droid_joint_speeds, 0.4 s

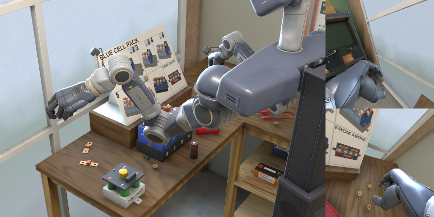R joints 25 44 -25 79 7 -83 18, 623 -295 172, 0 0 -100, 96 -29 0, 16, tips 15 25 124, 16 69 125, 7 43 74, -10 40 66, -21 39 60. L joints 7 55 35 116 -40 -97 19, 423 512 372, 47 14 -87, -7 -98 -19, 34, tips 15 -22 124, 24 -71 125, 6 -72 125, -10 -40 66, -21 -39 60. Torso joints 631. Base. Camera -666 954 1085, 68 -51 -52, -60 -80 1

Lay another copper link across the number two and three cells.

[0.00, 0.00, 0.00, 0.00, 0.00, 0.00, 0.00, 0.83, 0.000, 0.000, 0.000, 0.000, 0.000, 0.000, 0.000, 0.000, 0.000, 0.000, 0.000, 0.000, 0.000, 0.000, 0.000, 0.66, 0.08, -0.86, -0.19, 1.18, -0.06, -0.31, 0.64, 0.000, 0.000, 0.000, 0.000, 0.000, 0.000, 0.000, 0.000, 0.000, 0.000, 0.000, 0.000, 0.000, 0.000, 0.000, 0.000, 0.000, 0.000, 0.000]
